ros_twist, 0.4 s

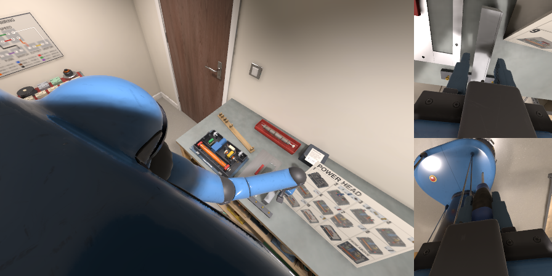R 140 -219 797, 0 0 -100, -9 -100 0, 30. L 492 -64 906, 0 0 -100, -2 -100 0, 42. Base. Head 44 56. Camera 82 50 1728, 40 39 -83, 70 -72 0

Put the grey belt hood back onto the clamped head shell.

right_twist: {linear: {x: 0.000, y: 0.000, z: 0.000}, angular: {x: 0.00, y: 0.00, z: 0.00}}
right_gripper: {position: 0.000}
left_twist: {linear: {x: 0.000, y: 0.000, z: -0.025}, angular: {x: 0.00, y: 0.00, z: 0.00}}
left_gripper: {position: 0.042}
cmd_vel: {linear: {x: 0.000, y: 0.000}, angular: {z: 0.000}}
head: {pan: 0.00, tilt: 0.00}
